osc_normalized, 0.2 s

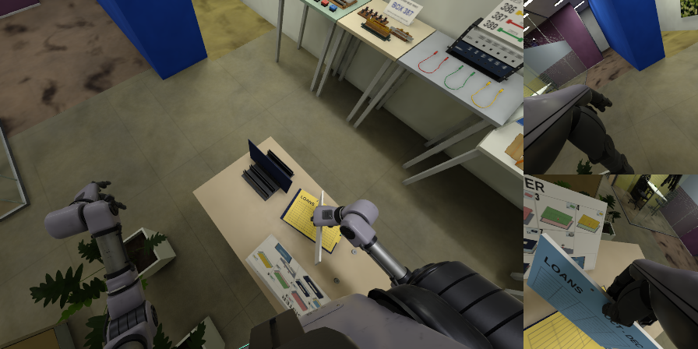R 193 -283 1043, -9 -19 -98, 46 87 -21, 1, tips 15 39 124, 21 55 125, 5 54 124, -12 43 56, -28 40 51. L 575 432 1166, 14 -6 -99, -92 -39 -11, 96, tips 15 12 123, 26 -105 124, 5 -106 125, -16 -106 122, -40 -102 103. Base. Camera 212 -21 1820, 34 -14 -93, -37 -93 0

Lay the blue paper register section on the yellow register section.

[-0.035, -0.010, -0.014, -0.052, 0.045, -0.213, 1.00, 0.000, 0.000, 0.000, 0.000, 0.000, 0.000, 0.000, 0.000, 0.000, 0.000, 0.000, 0.000, 0.000, 0.000, 0.000, 0.000, 0.000, 0.000, 0.000, 0.000, 0.000, -1.00, 0.000, 0.000, 0.000, 0.000, 0.000, 0.000, 0.000, 0.000, 0.000, 0.000, 0.000, 0.000, 0.000, 0.000, 0.000, 0.000, 0.000, 0.000]
